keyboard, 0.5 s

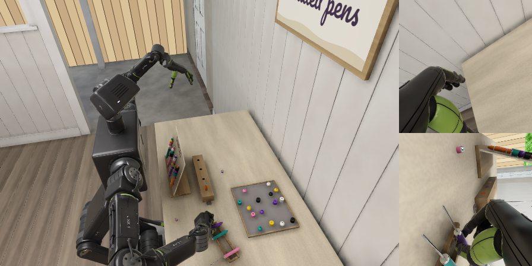R 8 1011 634, 56 77 31, -47 0 88, 1, tips 15 34 124, 16 56 125, 7 44 71, -10 41 63, -21 39 56. L -133 687 1324, 0 100 0, -95 0 -30, 96, tips 15 12 123, 21 -106 124, 4 -106 125, -13 -107 122, -28 -104 102. Base. Camera 1035, -3 62 79, 100 5 0

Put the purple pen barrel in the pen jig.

R> d4 r37 w37 k4 e1 j10 x1 thumb 0 0 -1 middle 0 0 -4 ring 0 0 -4 little 0 0 -3
